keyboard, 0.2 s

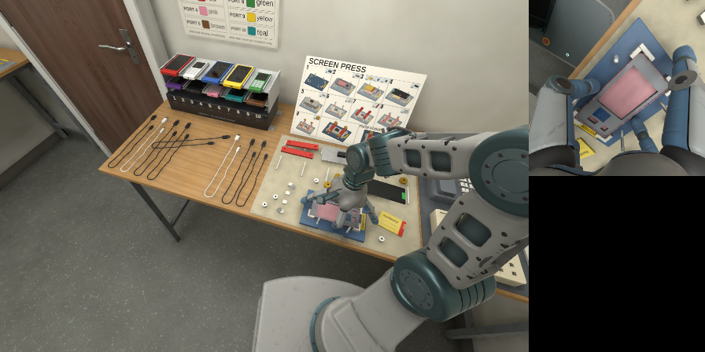R 234 658 353, 0 100 0, 32 0 95, 77, tips 0 -48 157, 110 0 149, 0 48 157, -111 0 148. Base. Camera 691, 0 80 60, 100 0 0

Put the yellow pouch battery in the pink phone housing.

> r11 index 6 0 -5 ring -6 0 -5
